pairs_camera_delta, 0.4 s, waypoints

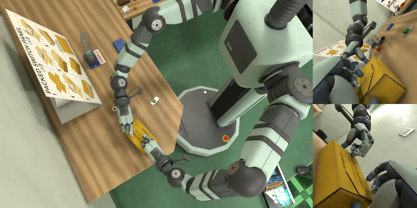R -109 110 929, 5 77 64, 21 62 -76, 29, tips 12 10 91, 13 67 92, 5 36 63, -9 34 55. L -34 164 913, -37 -4 93, 52 82 24, 29, tips 13 -10 91, 13 -68 92, 5 -37 63, -8 -34 56. Base. Camera 947, 5 -36 -93

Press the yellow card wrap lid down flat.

R: position x=+3 y=+3 z=-1 rotation rx=-0.2 ry=+0.0 rz=-0.1 grip=-1 thumb thumb_x=+1 thumb_y=+0 thumb_z=+0 index index_x=+0 index_y=-1 index_z=+0 middle middle_x=+0 middle_y=+0 middle_z=+0 ring ring_x=+0 ring_y=+0 ring_z=-1 | L: position x=-3 y=-4 z=+1 rotation rx=+0.1 ry=-0.3 rz=-0.6 grip=-1 thumb thumb_x=-1 thumb_y=-1 thumb_z=+0 index index_x=+0 index_y=+1 index_z=+0 middle middle_x=+0 middle_y=+0 middle_z=-1 ring ring_x=+0 ring_y=+0 ring_z=+0 | base forward=+0 left=+0 turn_left=+0.0
